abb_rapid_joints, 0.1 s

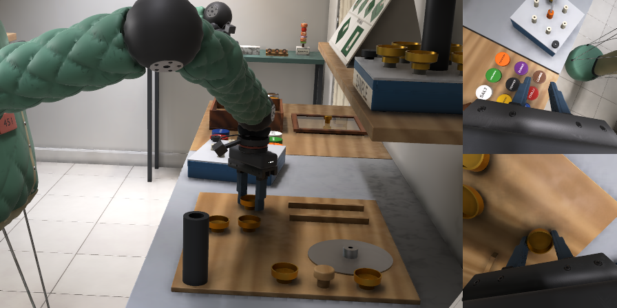R joints 113 24 -120 110 -76 65 33, 685 12 26, 0 0 -100, -71 71 0, 46. L joints 123 95 -107 110 117 -91 -56, 571 599 198, 12 -47 -88, -97 -25 1, 37. Torso joints 530. Base. Camera 712 -1442 547, -5 96 -27, 100 6 3
T_ROB_R: MoveAbsJ [113.3,23.6,-120.0,110.2,-75.5,64.6,32.6], vmax, fine, tool0;
T_ROB_R: g_MoveTo 45.6;
T_ROB_L: MoveAbsJ [123.3,94.9,-106.9,109.7,117.4,-90.8,-56.1], vmax, fine, tool0;
T_ROB_L: g_MoveTo 36.6;
Set_torso [530.4];
Set_base [0.0,0.0,0.0];

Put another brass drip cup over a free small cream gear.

T_ROB_R: MoveAbsJ [115.3,22.4,-119.2,109.1,-72.5,65.9,34.8], vmax, fine, tool0;
T_ROB_R: g_MoveTo 35.5;
